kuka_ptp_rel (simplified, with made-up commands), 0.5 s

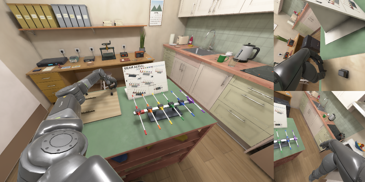R joints 130 28 -72 81 -92 109 -128, 445 -129 519, 0 0 -100, 100 0 0, 96, tips 15 -12 123, 21 106 124, 4 106 125, -13 107 122, -28 104 102. L joints 59 68 -53 42 94 -50 -49, 500 702 44, 3 22 -98, -99 14 1, 30, tips 15 -23 124, 24 -67 126, 6 -68 125, -10 -40 60, -21 -40 54. Torso joints 311. Base. Head 38 36. Camera 75 57 556, 62 50 -61, 62 -79 -2

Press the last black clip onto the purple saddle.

R: PTP_REL {A1 0.06, A2 -0.04, A3 0.02, A4 0.03, A5 0.03, A6 0.05, A7 0.07}
L: PTP_REL {A1 12.63, A2 6.43, A3 -6.95, A4 18.08, A5 -11.83, A6 -18.03, A7 16.87}
L: GRIP(15.5)
L: SET_ring({ring_x -0.8, ring_y -1.6, ring_z -2.9})
L: SET_little({little_x -1.0, little_y -0.8, little_z -3.4})
